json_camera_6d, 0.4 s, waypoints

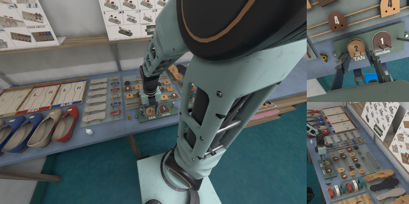R -15 62 622, 0 64 77, 97 -19 16, 56. Base. Camera 552, 0 -64 -77
{"arm": {"position": [-0.015, 0.062, 0.622], "rotation": [-0.247, -0.743, 0.622, 0.969, -0.190, 0.157], "gripper": 0.056}, "base": [0.000, 0.000, 0.000]}

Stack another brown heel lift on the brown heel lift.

{"arm": {"position": [-0.015, 0.061, 0.621], "rotation": [-0.247, -0.742, 0.623, 0.969, -0.191, 0.157], "gripper": 0.071}, "base": [0.000, 0.000, 0.000]}
